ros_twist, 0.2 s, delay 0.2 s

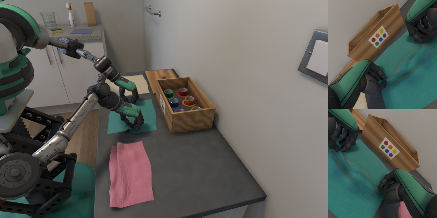R 480 -100 794, 0 0 -100, 99 15 -1, 0, tips 16 48 119, 21 57 124, 4 60 123, -13 59 122, -28 61 109. L 489 85 794, 1 0 -100, -97 24 -1, 0, tips 16 -42 121, 20 -56 124, 4 -57 124, -13 -55 122, -27 -57 109. Base. Camera 452 -741 1312, 21 80 -56, 97 -24 2

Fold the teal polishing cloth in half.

right_twist: {linear: {x: -0.001, y: -0.002, z: 0.037}, angular: {x: 0.01, y: -0.02, z: 0.04}}
right_gripper: {position: 0.000}
right_thumb: {thumb_x: 0.000, thumb_y: 0.007, thumb_z: -0.003}
right_index: {index_x: 0.000, index_y: -0.005, index_z: -0.001}
right_middle: {middle_x: 0.000, middle_y: -0.005, middle_z: 0.001}
right_ring: {ring_x: 0.000, ring_y: -0.006, ring_z: 0.000}
right_little: {little_x: 0.002, little_y: -0.006, little_z: 0.000}
left_twist: {linear: {x: 0.000, y: 0.000, z: 0.000}, angular: {x: 0.00, y: 0.00, z: 0.00}}
left_gripper: {position: 0.001}
left_thumb: {thumb_x: 0.000, thumb_y: 0.000, thumb_z: 0.000}
left_index: {index_x: -0.001, index_y: 0.005, index_z: 0.001}
left_middle: {middle_x: 0.005, middle_y: 0.007, middle_z: 0.002}
left_ring: {ring_x: 0.000, ring_y: 0.000, ring_z: 0.000}
left_little: {little_x: 0.001, little_y: 0.008, little_z: 0.000}
cmd_vel: {linear: {x: 0.000, y: 0.000}, angular: {z: 0.00}}
